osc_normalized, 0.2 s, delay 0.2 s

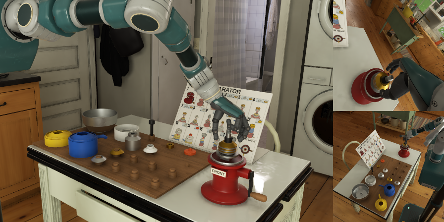R 415 -579 971, -1 -1 -100, 51 -86 0, 58, tips 15 9 125, 24 83 125, 6 82 126, -10 41 63, -22 40 57. Camera -517 -962 1329, 80 53 -27, 56 -83 2

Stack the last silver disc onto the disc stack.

[-0.037, 0.213, 0.145, -0.003, -0.004, 0.092, -0.60, 0.000, 0.008, 0.000, 0.000, 0.000, 0.000, 0.000, 0.000, 0.000, 0.000, 0.000, 0.000, 0.000, 0.000, 0.000]
